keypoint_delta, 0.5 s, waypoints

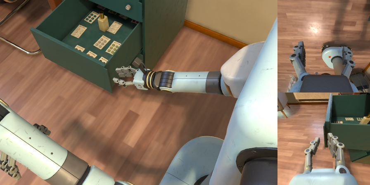R -104 896 588, -85 38 36, 39 1 92, 26. L -298 684 213, 0 100 0, 52 0 86, 104. Camera 1063, -2 87 50, 100 2 0

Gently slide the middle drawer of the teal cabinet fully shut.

R460502516500501498499501498 L500500500
